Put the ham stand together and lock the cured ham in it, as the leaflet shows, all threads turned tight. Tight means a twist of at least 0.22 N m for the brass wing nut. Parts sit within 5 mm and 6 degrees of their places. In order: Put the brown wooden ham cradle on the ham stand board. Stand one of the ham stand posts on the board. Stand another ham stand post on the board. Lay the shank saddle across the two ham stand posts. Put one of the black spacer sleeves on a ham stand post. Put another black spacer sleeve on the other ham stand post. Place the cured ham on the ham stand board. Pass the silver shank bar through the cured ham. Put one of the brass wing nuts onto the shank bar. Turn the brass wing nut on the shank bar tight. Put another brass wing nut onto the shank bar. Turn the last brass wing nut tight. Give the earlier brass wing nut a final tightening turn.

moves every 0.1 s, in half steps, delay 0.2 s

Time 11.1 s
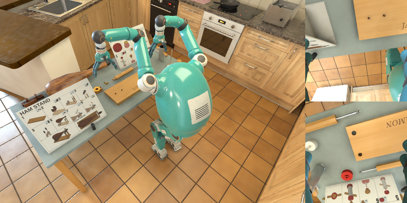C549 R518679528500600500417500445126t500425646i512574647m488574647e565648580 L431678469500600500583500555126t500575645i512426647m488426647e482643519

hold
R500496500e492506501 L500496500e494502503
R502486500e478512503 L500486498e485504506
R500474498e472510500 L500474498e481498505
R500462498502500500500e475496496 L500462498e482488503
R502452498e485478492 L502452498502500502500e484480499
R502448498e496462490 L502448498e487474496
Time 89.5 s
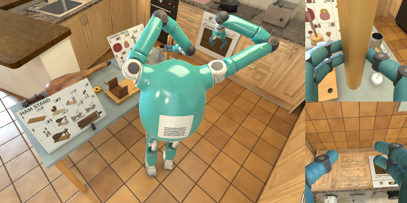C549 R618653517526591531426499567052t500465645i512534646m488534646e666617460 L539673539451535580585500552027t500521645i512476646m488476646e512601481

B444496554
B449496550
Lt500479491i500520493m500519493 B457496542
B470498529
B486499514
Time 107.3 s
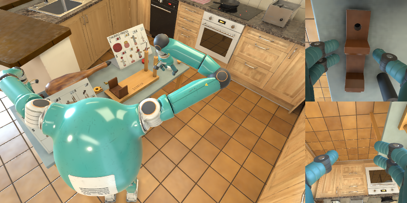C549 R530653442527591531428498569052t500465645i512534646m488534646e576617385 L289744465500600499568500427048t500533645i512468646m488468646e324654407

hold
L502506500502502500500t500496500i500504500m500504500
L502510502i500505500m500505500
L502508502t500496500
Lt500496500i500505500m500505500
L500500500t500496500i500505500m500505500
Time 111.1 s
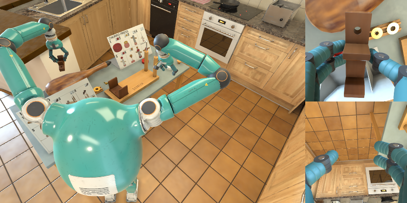C549 R530653442527591531428498569052t500465645i512534646m488534646e576617386 L362668487499600501590501543024t500521645i512480646m488480646e346606413

L579452524500460500500
L562466519500470500500
L534480511502482500500
hold
L498500498500500500500
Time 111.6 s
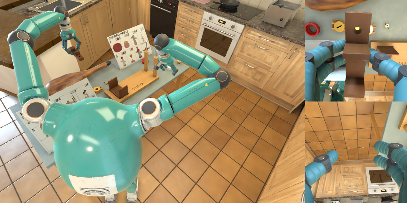C549 R530653442527591531428498569052t500465645i512534646m488534646e576617386 L380657493498600501572500570024t500521645i512480646m488480646e360603419

hold
hold
B501498500
B502496500
L502500502 B503493500
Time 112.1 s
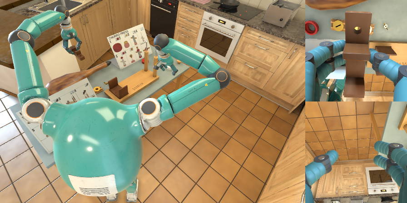C549 R530653442527591531428498569052t500465645i512534646m488534646e577617386 L381657493498600501571500570024t500521645i512480646m488480646e361603420

B505490500
B506487500
B507484500
B508482500
B510480501
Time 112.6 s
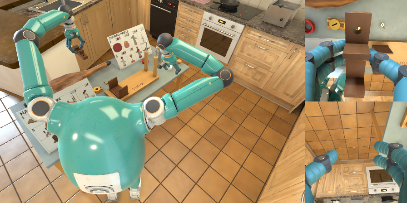C549 R536653445527591531428498569052t500465645i512534646m488534646e583617389 L387657496498600501571500570024t500521645i512480646m488480646e367603423

B511477501
B512474500
B512472500
B513470500
B514469500
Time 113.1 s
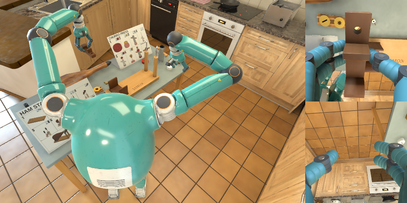C549 R549653452527591531428498569052t500465645i512534646m488534646e596617395 L400657502498600501571500570024t500521645i512480646m488480646e380603429

B516467500
B517466501
B517465501
B517463501
B517462500
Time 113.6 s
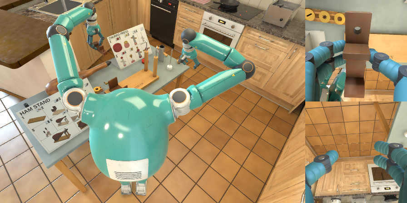C549 R567653461527591531428498569052t500465645i512534646m488534646e613617405 L417657511498600501571500571024t500521645i512480646m488480646e398603438

B517461500
B518461500
B518461501
B518461501
B518461500
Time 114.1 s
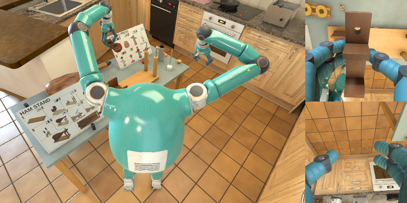C549 R588653472527591531428498569052t500465645i512534646m488534646e635617415 L438657521498600501571500571024t500521645i512480646m488480646e419603448

B518462500
B518462500
B517463501
B517464501
B516465500
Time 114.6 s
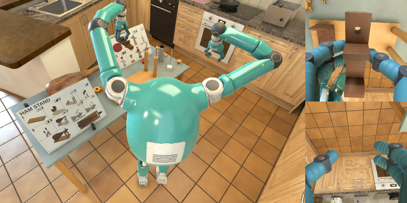C549 R609653482527591531427498569052t500465645i512534646m488534646e655617426 L459657532498600501571500571024t500521645i512480646m488480646e440603459

B515467500
B515468500
B514470501
Lt500479491i500518494m500519493 B513472501
B512474500
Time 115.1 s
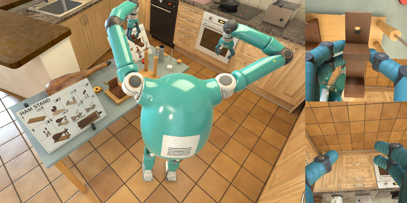C549 R625653490527591531427498569052t500465645i512534646m488534646e670617433 L475657540498600501571500571024t500521645i512480646m488480646e455603466

B511476500
B510479500
B509482500
B507484500
B506486500
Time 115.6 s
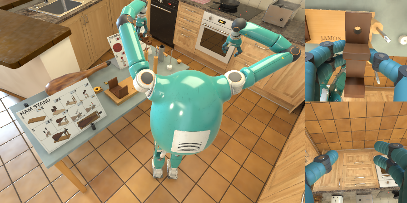C549 R639653498527591531427498569052t500465645i512534646m488534646e685617441 L489657547498600501571500571024t500521645i512480646m488480646e470603474

B505489500
B504492500
B502495500
hold
hold
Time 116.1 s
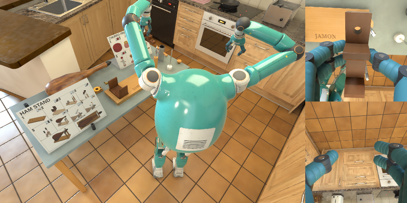C549 R644653500527591531427498569052t500465645i512534646m488534646e690617444 L494657549498600501570500571024t500521645i512480646m488480646e475603476

L519502503
L536506511498500500500
L540514512
L531518507498500500500
L517518503
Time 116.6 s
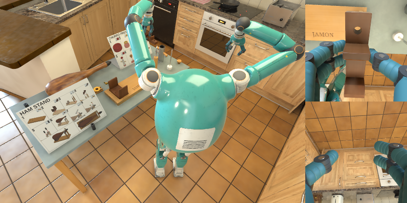C549 R644653500527591531427498569052t500465645i512534646m488534646e691617444 L499658551498600500571501571024t500521645i512480646m488480646e478604478

L504516501
hold
L500502498
hold
hold
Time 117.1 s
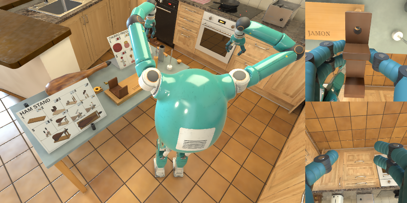C549 R644653500527591531427498569052t500465645i512534646m488534646e691617444 L502662551498600500571502571024t500521645i512480646m488480646e481606480

hold
L500500502
L503502504500500502500
L502506502
L500510500
L500512500
L500512500
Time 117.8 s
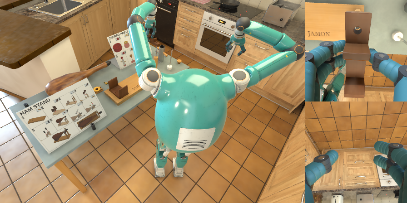C549 R644653500527591531427498569052t500465645i512534646m488534646e691617444 L503663552497600500571502571024t500521645i512480646m488480646e481606480

L496510501499500496500
L492506499498500490500
L490506500500498486500
L488506500500498488500
L492508501501500492500
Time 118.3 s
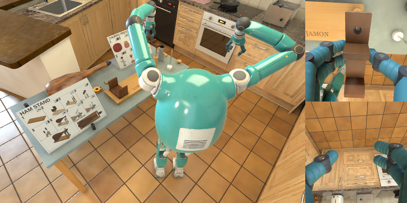C549 R644653500527591531427498569052t500465645i512534646m488534646e691617444 L502665552500600500571500571024t500521645i512480646m488480646e479607480

L498510500
L502512500
L500512500
L500512500
L500508500
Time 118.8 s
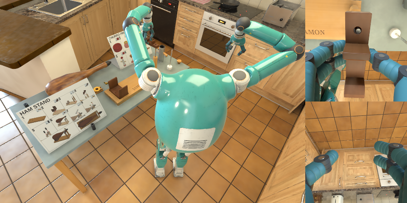C549 R644653500527591531427498569052t500465645i512534646m488534646e691617444 L501668552507600500570495571024t500521645i512480646m488480646e475609480

hold
hold
hold
L502502500499500504500
L506508499499500508500
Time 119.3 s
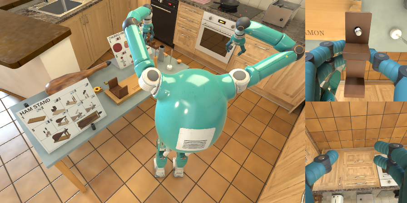C549 R644653500527591531427498569052t500465645i512534646m488534646e691617444 L501670552507600500570495571024t500521645i512480646m488480646e475609480

L510522498500502512500
L512536498500502512500
L508548499499500508500
L502552500e503512508
L500548498
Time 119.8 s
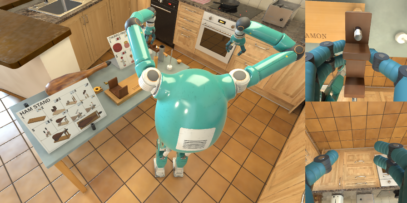C549 R644653500527591531427498569052t500465645i512534646m488534646e691617444 L503676551498600499571502571024t500521645i512480646m488480646e478610481

L500536498
L500526500
L500516500
hold
hold
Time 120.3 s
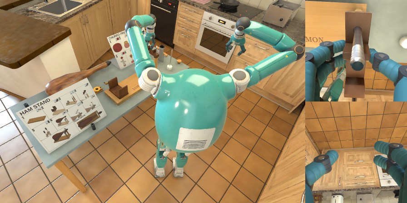C549 R644653500527591531427498569052t500465645i512534646m488534646e691617444 L503687551498600499571502571024t500521645i512480646m488480646e478613483

L500500500
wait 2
L500504500
L500508500
L500510500
L500510500
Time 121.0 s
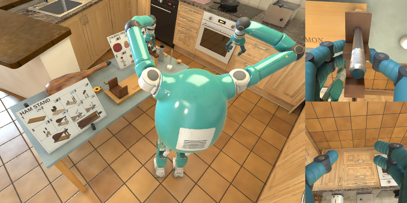C549 R644653500527591531427498569052t500465645i512534646m488534646e691617444 L503688551498600499571502571024t500521645i512480646m488480646e477614483

L500506500
L500500500
hold
hold
hold
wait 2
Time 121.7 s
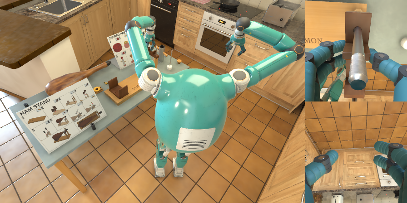C549 R644653500527591531427498569052t500465645i512534646m488534646e691617444 L503689551498600499571502571024t500521645i512480646m488480646e477614484

Lt500483494i500515495m500515494
Lt500493498i500506498m500506498
Lt500501500i500499500m500499500
Lt500502500i500498500m500498500
Lt500503500i500497500m500497500
Lt500504500i500496500m500496500
Lt500509500i500492500m500492500
Lt500507500
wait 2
